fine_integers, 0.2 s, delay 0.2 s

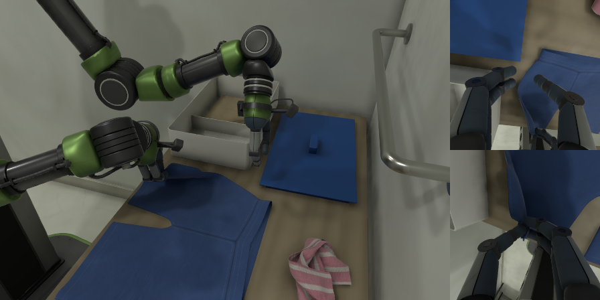R 395 201 69, -6 37 -93, 37 -85 -37, 0, tips 0 -6 144, 12 7 146, -12 8 146. L 607 305 114, 8 1 -100, 20 -98 0, 29, tips 0 23 145, 12 -22 147, -12 -22 147. Base. Camera 810 -286 574, -36 73 -58, 90 44 -1
39546,20135,6938,-27026,-5394,-254,0,0,-605,14421,1152,726,14626,-1152,820,14621,60657,30535,11398,-31174,-3125,-1257,2854,0,2339,14520,1151,-2225,14658,-1151,-2225,14657,0,0,0

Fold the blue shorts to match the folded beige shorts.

39738,19673,6931,-26848,-5034,-304,0,0,2549,12228,1152,-1909,13152,-1151,-1830,13150,62335,27862,9471,-31242,-2765,-770,2915,0,2365,14526,1152,-2298,14688,-1152,-2298,14688,-2,-16,0
